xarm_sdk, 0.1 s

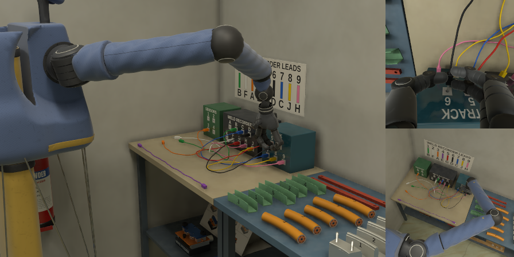R 859 -429 105, 23 6 -97, 1 100 7, 5, tips 0 -15 158, 15 11 160, -15 14 160. Base. Camera -503 -1916 739, 52 81 -26, 84 -55 -2
arm.set_servo_cartesian([859.3, -428.8, 104.7, 175.9, 13.0, 178.3])
arm.set_gripper_position(29)
arm.move_thumb(0.0, -15.3, 158.4)
arm.move_index(15.2, 11.0, 159.8)
arm.move_middle(-15.2, 13.8, 160.2)
base.move(0.0, 0.0, 0.0)

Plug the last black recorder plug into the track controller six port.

arm.set_servo_cartesian([862.6, -428.5, 105.0, 175.9, 13.2, 178.3])
arm.set_gripper_position(0)
arm.move_thumb(0.0, 1.1, 148.2)
arm.move_index(15.2, -0.7, 152.7)
arm.move_middle(-15.2, -1.4, 152.4)
